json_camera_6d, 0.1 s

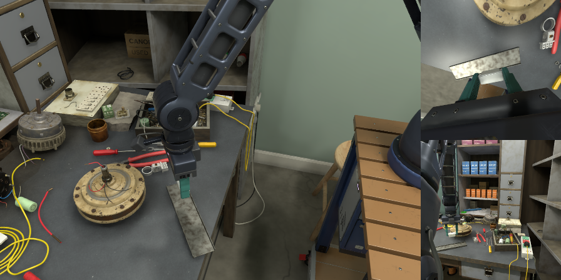R -68 105 777, 0 77 64, -31 -60 73, 50. Camera 674, 0 -77 -64
{"arm": {"position": [-0.068, 0.105, 0.777], "rotation": [-0.949, 0.199, -0.244, -0.315, -0.605, 0.731], "gripper": 0.050}}

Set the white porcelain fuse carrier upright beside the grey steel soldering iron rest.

{"arm": {"position": [-0.059, 0.134, 0.777], "rotation": [-0.934, 0.226, -0.277, -0.358, -0.592, 0.722], "gripper": 0.040}}
